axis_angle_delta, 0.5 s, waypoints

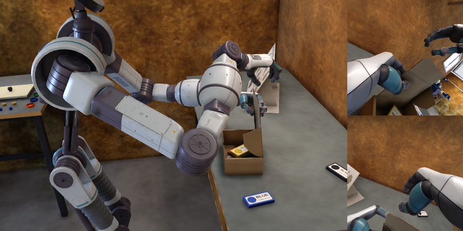R 754 35 353, 32 31 -89, 94 1 34, 38, tips 21 29 153, 30 87 155, 6 87 154. L 720 52 193, -12 -98 -17, -98 14 -14, 1, tips 21 -50 151, 31 -72 153, 6 -72 154. Base. Camera 317 -1325 946, 3 88 -47, 99 -7 -7

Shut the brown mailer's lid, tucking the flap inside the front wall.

right position: 0.1 -0.1 -0.7; rotation: -0.21 0.98 -0.01 0.8; gripper: 3.8; thumb: 0.0 0.0 0.0
left position: 0.1 0.0 -0.4; rotation: 0.88 0.35 -0.33 0.1; gripper: 0.0; thumb: -0.2 -2.6 -1.2; index: -0.2 1.8 -0.7; middle: 0.0 0.8 -0.4
base: 0.0 0.0 0.0
